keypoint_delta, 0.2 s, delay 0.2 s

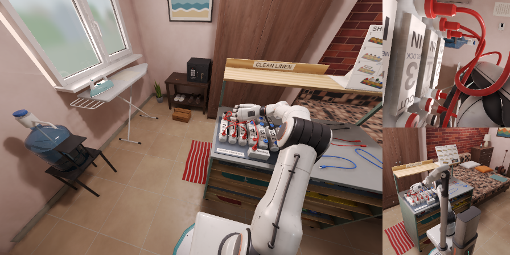R 309 574 737, -27 53 80, -95 0 -32, 0, tips 25 52 154, 26 79 156, 9 64 89, -14 61 79, -31 60 72. Base. Head 14 43. Camera 1541, 0 69 73, 100 0 0

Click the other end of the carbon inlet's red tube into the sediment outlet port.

R501504498505499502497499499t503525486i505476485m500500500r500500500l501500500 B500500500
